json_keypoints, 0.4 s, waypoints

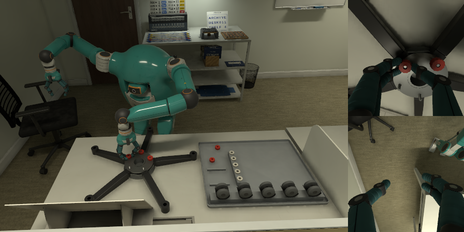R 284 -472 193, 1 0 -100, -35 94 0, 67, tips 0 -43 145, 12 41 147, -12 42 147. L 535 114 60, 2 -3 -100, -65 76 -3, 17, tips 0 18 144, 12 -17 146, -12 -16 146. Base. Camera 1268 613 872, -78 -27 -56, -31 95 -3
{"right": {"points": [283.2, -471.6, 312.6, 299.2, -512.5, 192.8, 268.8, -430.9, 192.5], "thumb": [0.0, -42.7, 145.4], "index": [11.5, 41.4, 146.9], "middle": [-11.5, 41.5, 146.6]}, "left": {"points": [533.3, 117.9, 179.9, 523.2, 128.2, 59.4, 547.4, 100.0, 60.7], "thumb": [0.0, 17.9, 144.1], "index": [11.5, -16.6, 146.0], "middle": [-11.5, -16.1, 145.9]}, "base": [0.0, 0.0, 0.000]}

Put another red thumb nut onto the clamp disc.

{"right": {"points": [283.5, -472.5, 312.6, 299.3, -513.4, 192.6, 268.6, -431.1, 192.7], "thumb": [0.0, -43.1, 145.4], "index": [11.5, 42.6, 146.9], "middle": [-11.5, 42.0, 146.5]}, "left": {"points": [535.0, 111.9, 182.0, 520.0, 126.3, 61.9, 551.8, 98.1, 62.1], "thumb": [0.0, 21.2, 144.5], "index": [11.5, -19.6, 146.5], "middle": [-11.5, -19.3, 146.4]}, "base": [0.1, -0.1, 0.000]}
